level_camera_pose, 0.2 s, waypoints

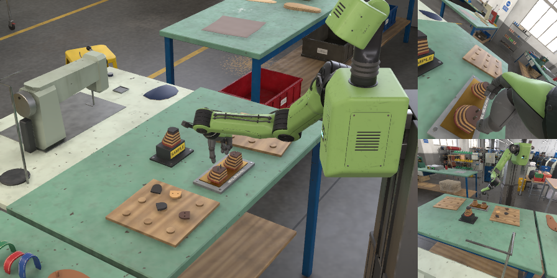R 28 1166 1931, 3 100 1, 56 -3 83, 56, tips 15 11 124, 24 82 125, 7 82 126, -10 40 66. Base. Camera 1283, 0 49 87, 100 1 0
R507791733503600501556497583056t500500500i500500500m500500500r500500500 B500500500

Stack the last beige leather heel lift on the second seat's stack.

R507792733503600501556497583056 B500500501
